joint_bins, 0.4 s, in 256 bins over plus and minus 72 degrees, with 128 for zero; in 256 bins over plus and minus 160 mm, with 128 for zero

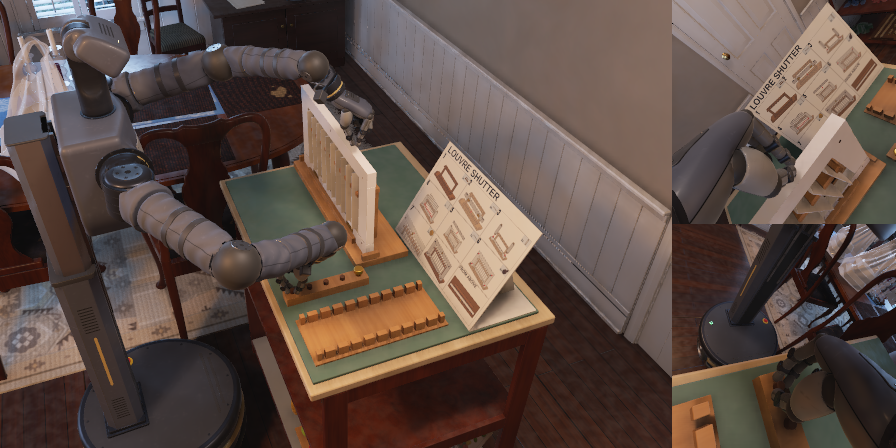R joints 85 66 -108 98 122 -78 -112, 390 -317 48, 0 0 -100, -68 73 -1, 6, tips 15 37 123, 24 58 124, 6 59 124, -10 40 64, -21 39 58. L joints 106 -12 -85 47 78 -72 38, 630 -173 341, 0 0 -100, -91 41 0, 0, tips 14 -37 124, 19 -48 125, 6 -44 68, -10 -41 61, -21 -40 55. Torso joints 731. Base. Camera 47 -1435 1191, 30 72 -63, 92 -39 -1

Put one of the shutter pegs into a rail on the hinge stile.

128 128 128 128 128 128 128 0 128 129 128 128 127 128 128 127 128 128 128 126 128 128 126 128 128 128 128 128 128 128 0 128 128 128 128 128 128 128 128 128 128 128 128 128 128 128 128 128 128 128
